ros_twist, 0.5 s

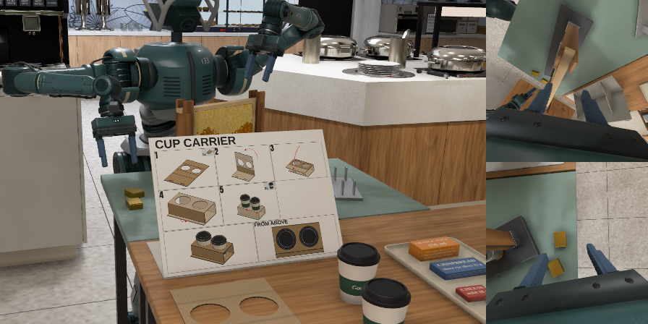R 407 -348 123, 40 0 -91, -1 -100 0, 73. L 433 71 340, 16 -39 -91, 92 38 0, 55. Base. Camera 1907 -880 572, -82 51 -27, 52 85 3

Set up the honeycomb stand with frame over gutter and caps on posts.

right_twist: {linear: {x: 0.021, y: 0.046, z: -0.079}, angular: {x: -0.01, y: 0.01, z: -0.16}}
right_gripper: {position: 0.073}
left_twist: {linear: {x: -0.006, y: 0.269, z: -0.080}, angular: {x: -0.01, y: 0.00, z: 0.41}}
left_gripper: {position: 0.081}
cmd_vel: {linear: {x: 0.000, y: 0.000}, angular: {z: 0.000}}
